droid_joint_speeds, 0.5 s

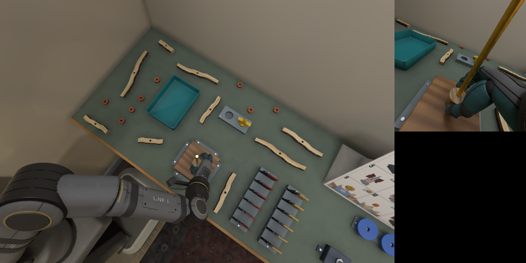R joints 9 57 -45 96 -80 -64 94, 496 -229 67, 8 39 -92, 98 -17 1, 39, tips 13 13 105, 18 65 105, 3 65 105. Torso joints 572. Base. Camera 460 -251 729, 19 13 -97, 57 -82 0

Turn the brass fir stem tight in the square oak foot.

[0.39, 0.53, 0.07, -1.29, -0.45, -0.74, -0.15, 0.65, 0.000, 0.013, 0.000, 0.000, -0.009, -0.002, 0.000, -0.008, 0.000, 0.000, 0.000, 0.000, 0.000]
